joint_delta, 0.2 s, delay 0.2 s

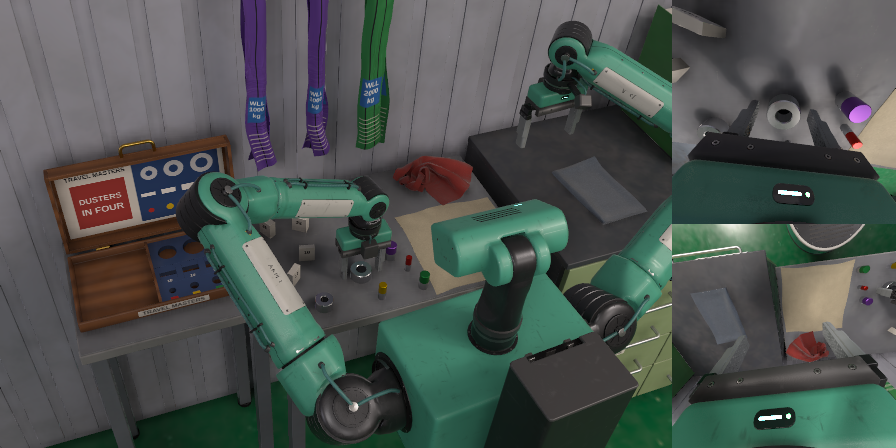R joints 152 60 -116 104 -54 111 -137, 442 -364 319, 0 0 -100, -1 100 0, 110. L joints 120 17 -118 110 113 -65 78, 482 19 22, -1 1 -100, -6 -100 -1, 72. Torso joints 457. Base. Camera -528 555 1282, 65 -30 -70, -40 -92 3

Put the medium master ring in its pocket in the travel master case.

L499502501500501500498447 B500500500
